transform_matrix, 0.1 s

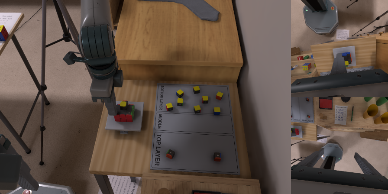R 422 -131 1196, 0 0 -100, 0 -100 0, 128. L 435 274 941, 0 0 -100, -8 100 0, 0. Base. Camera 648 -197 1603, -14 62 -77, 98 17 -5
right matrix: 1.000 -0.001 -0.002 0.422 -0.001 -1.000 -0.002 -0.131 -0.002 0.002 -1.000 1.196; gripper: 0.128
left matrix: -0.997 -0.079 -0.004 0.435 -0.079 0.997 -0.004 0.274 0.004 -0.004 -1.000 0.941; gripper: 0.000
base: 0.000 0.000 0.000

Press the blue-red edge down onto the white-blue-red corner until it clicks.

right matrix: 1.000 -0.001 -0.001 0.422 -0.001 -1.000 -0.001 -0.131 -0.001 0.001 -1.000 1.196
left matrix: -0.997 -0.079 -0.001 0.436 -0.079 0.997 -0.003 0.274 0.001 -0.003 -1.000 0.935
